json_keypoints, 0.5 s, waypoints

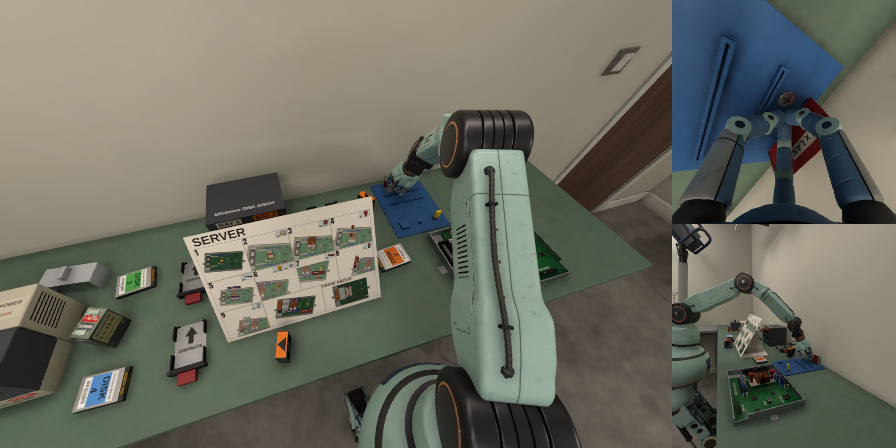R 659 -220 22, 42 0 -91, 91 0 42, 0, tips 0 -7 146, 7 4 146, -7 4 146. Base. Camera 43 189 695, 59 -17 -79, -27 -96 0
{"arm": {"points": [608.2, -220.3, 131.2, 649.5, -219.9, 18.1, 667.7, -219.9, 26.5], "thumb": [0.0, -7.0, 145.9], "index": [6.6, 4.4, 146.4], "middle": [-6.7, 4.3, 146.1]}, "base": [0.0, 0.0, 0.000]}

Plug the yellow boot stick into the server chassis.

{"arm": {"points": [608.9, -205.9, 131.3, 650.2, -205.5, 18.2, 668.5, -205.5, 26.6], "thumb": [0.0, -4.1, 144.6], "index": [2.7, 1.9, 144.1], "middle": [-2.8, 1.9, 143.9]}, "base": [0.0, 0.2, 0.000]}
